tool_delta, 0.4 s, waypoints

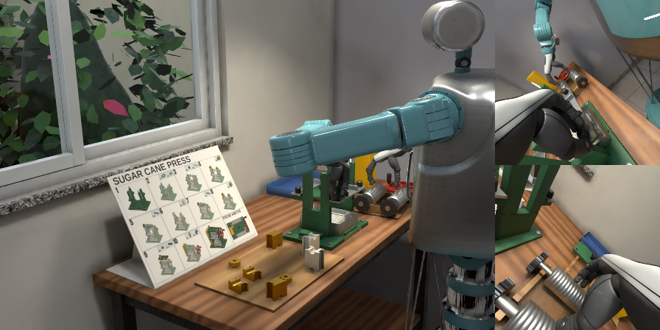R 445 554 1798, 1 100 -1, -85 1 53, 66, tips 15 6 124, 21 87 125, 4 88 125. L 242 496 1508, -4 100 3, -59 0 -81, 24, tips 15 -27 125, 21 -67 125, 4 -66 125. Base. Camera 647, -1 26 97, 100 2 0

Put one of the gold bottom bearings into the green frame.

R500500500500500500499t500500500i499500500m500500500 L497501448t500500500i500501500m500500500
